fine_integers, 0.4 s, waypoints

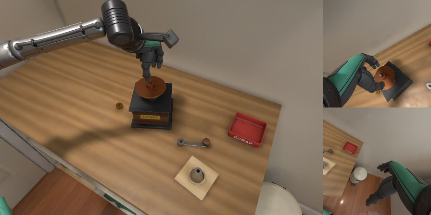R 441 -170 1131, 0 0 -100, 100 0 0, 96, tips 15 -12 123, 21 106 124, 4 106 125, -13 107 122, -28 104 102. L 562 346 1052, 0 0 -100, -91 -41 0, 50, tips 15 -14 124, 24 -79 125, 6 -80 126, -10 -41 66, -21 -39 59. Base. Camera 270 3 1429, 43 46 -78, 70 -71 -3
44084,-17025,113078,-22211,-22216,-27,9600,1495,-1202,12307,2111,10564,12424,395,10633,12532,-1254,10668,12163,-2814,10436,10223,56238,34628,105211,26384,-17005,-12,5014,1485,-1439,12424,2399,-7936,12525,602,-7970,12569,-981,-4064,6606,-2116,-3920,5948,0,0,0

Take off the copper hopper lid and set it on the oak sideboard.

44096,-17027,113065,-22214,-22218,-27,9600,1492,-1200,12307,2112,10562,12425,393,10631,12533,-1256,10666,12164,-2815,10434,10224,56540,36681,102853,26304,-17281,-98,5030,1490,-1401,12423,2393,-7970,12520,662,-7977,12562,-982,-4058,6569,-2090,-3924,5952,9,13,2
